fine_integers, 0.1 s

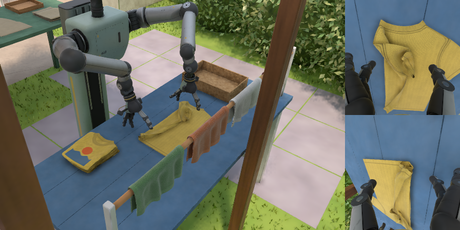R 485 -160 855, 41 0 -91, -91 0 -41, 121, tips 0 -70 145, 23 103 128, 0 69 147, -23 102 129. L 554 151 859, 0 0 -100, 100 1 0, 121, tips 0 71 145, 23 -102 130, 0 -69 147, -23 -102 130. Base. Camera 1369 -1086 1908, -47 64 -61, 79 61 3
48511,-16030,85486,-19879,19813,-4301,12136,0,-7027,14541,2303,10326,12836,0,6879,14706,-2303,10232,12948,55393,15093,85901,-22075,-22287,-25,12132,0,7051,14509,2303,-10157,12969,0,-6851,14694,-2303,-10171,13005,0,0,0

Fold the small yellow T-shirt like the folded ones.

48572,-16032,85442,-19940,19871,-4217,11554,0,-6627,14541,2303,10293,12923,0,6479,14706,-2303,10338,12918,55386,15079,85743,-22075,-22288,-23,11467,0,6651,14509,2303,-10276,12941,0,-6451,14694,-2303,-10269,12987,-4,-15,0
